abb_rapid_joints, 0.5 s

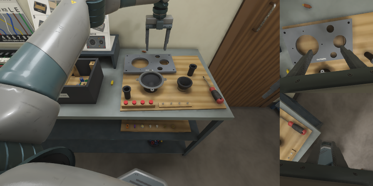R joints 124 55 -116 114 -71 85 94, 531 -319 979, 0 0 -100, -64 -77 0, 32. L joints 105 15 -111 51 112 -85 54, 786 166 936, 0 0 -100, 36 -93 0, 92. Torso joints 601. Base. Camera 129 25 1322, 60 22 -77, 34 -94 0
T_ROB_R: MoveAbsJ [124.4,54.6,-116.2,113.6,-71.2,85.0,93.5], vmax, fine, tool0;
T_ROB_R: g_MoveTo 31.9;
T_ROB_L: MoveAbsJ [104.6,15.3,-111.4,51.5,111.7,-85.4,54.0], vmax, fine, tool0;
T_ROB_L: g_MoveTo 92.0;
Set_torso [601.4];
Set_base [0.0,0.0,0.0];

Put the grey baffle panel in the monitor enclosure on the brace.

T_ROB_R: MoveAbsJ [124.4,54.5,-116.2,113.6,-71.3,84.9,93.6], vmax, fine, tool0;
T_ROB_L: MoveAbsJ [102.7,15.5,-113.5,52.5,111.9,-81.9,54.3], vmax, fine, tool0;
